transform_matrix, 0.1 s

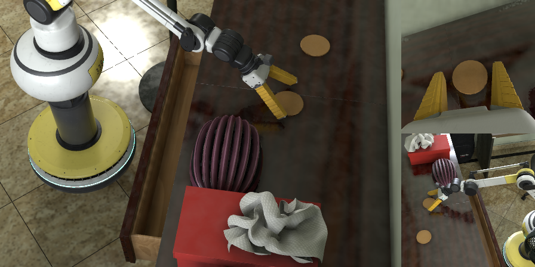R 856 -272 975, 74 -11 -66, -15 -99 0, 111. Camera 795 -1434 2367, -11 58 -81, 99 16 -1
matrix: 0.653 -0.146 0.743 0.856 -0.099 -0.989 -0.107 -0.272 0.751 -0.003 -0.660 0.975; gripper: 0.111

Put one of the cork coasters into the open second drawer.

matrix: 0.654 -0.146 0.742 0.856 -0.099 -0.989 -0.107 -0.272 0.750 -0.004 -0.662 0.966
